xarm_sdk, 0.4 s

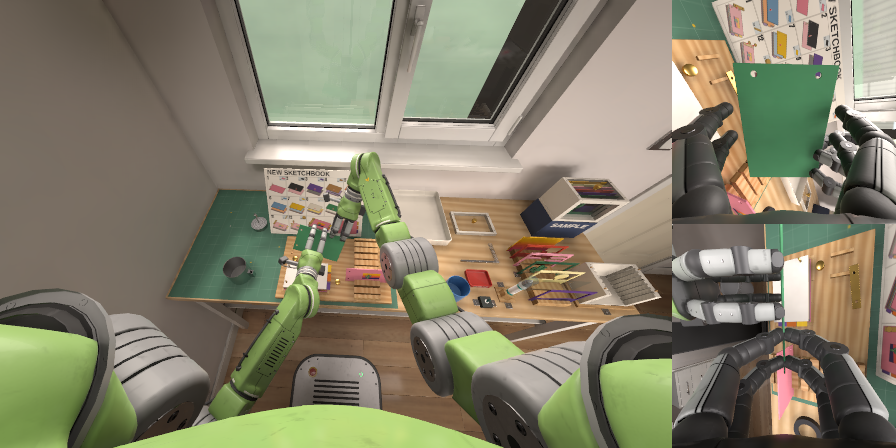R 516 16 235, -40 31 -86, 91 -1 -42, 0, tips 19 -5 145, 18 6 146, -18 6 145, -18 -6 145. L 491 96 211, 90 0 -44, 42 -30 86, 114, tips 18 65 147, 18 -65 146, -18 -65 146, -18 65 146. Base. Head 2 55. Camera 105 4 885, 58 2 -82, 4 -100 0
right.set_servo_cartesian([515.5, 16.4, 234.6, -154.1, -16.1, 81.8])
right.set_gripper_position(0)
right.move_thumb(18.6, -5.3, 145.2)
right.move_index(18.4, 5.7, 145.7)
right.move_middle(-18.4, 5.5, 145.5)
right.move_ring(-18.4, -5.5, 145.3)
left.set_servo_cartesian([491.3, 95.8, 210.8, 117.1, -15.7, 81.8])
left.set_gripper_position(769)
left.move_thumb(18.4, 65.0, 146.8)
left.move_index(18.4, -65.0, 146.4)
left.move_middle(-18.4, -65.1, 146.4)
left.move_ring(-18.4, 64.8, 146.2)
base.move(0.0, 0.0, 0.0)
head.move(2.4, 54.7)

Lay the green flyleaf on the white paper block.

right.set_servo_cartesian([515.4, 16.5, 234.7, -154.1, -16.1, 81.8])
right.move_thumb(18.5, 21.6, 126.9)
right.move_index(18.4, -33.9, 115.2)
right.move_middle(-18.4, -34.5, 114.4)
right.move_ring(-18.4, 32.5, 116.3)
left.set_servo_cartesian([497.2, 95.5, 208.6, 118.0, -15.6, 81.7])
left.set_gripper_position(700)
left.move_thumb(18.4, 62.2, 146.7)
left.move_index(18.4, -59.4, 146.3)
left.move_middle(-18.4, -54.4, 146.3)
left.move_ring(-18.4, 59.2, 146.1)
base.move(0.0, 0.1, 0.0)
